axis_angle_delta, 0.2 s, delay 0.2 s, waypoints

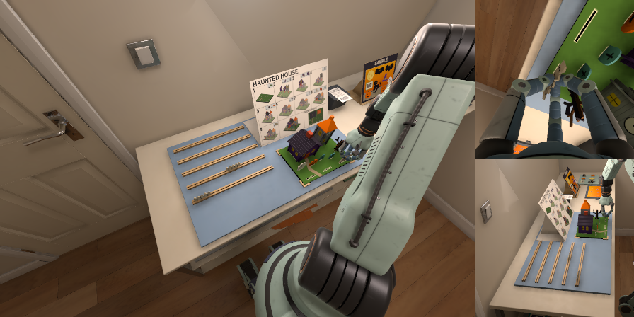R 237 -452 66, -4 1 -100, 100 0 -4, 1, tips 0 -9 147, 6 5 146, -7 5 146. Base. Camera 37 178 709, 51 -26 -82, -45 -89 0

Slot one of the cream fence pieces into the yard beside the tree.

position: 0.1 -0.1 -0.4; rotation: -0.97 -0.25 -0.08 0.2; gripper: 0.0; thumb: 0.0 1.1 -0.6; index: -0.8 -0.9 -0.6; middle: 0.7 -0.8 -0.5
base: 0.0 0.0 0.0
